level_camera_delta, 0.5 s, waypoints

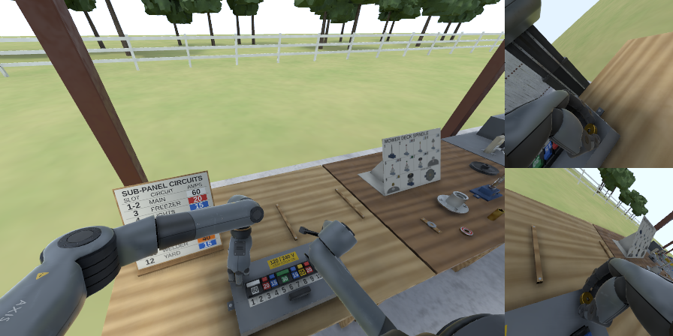R 264 630 367, 0 100 1, 51 -1 86, 21, tips 16 27 124, 25 64 124, 6 64 125, -13 42 57. L -51 631 264, 1 100 0, -1 0 100, 20, tips 19 -29 124, 25 -65 124, 6 -67 125, -14 -42 57. Base. Camera 706, 0 61 79, 100 0 0

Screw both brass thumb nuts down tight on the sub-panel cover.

R501501498500404499511t500494500i500506500m500507500r500498507 L502499498500407500511t498507500i500495501m500496500r500502506
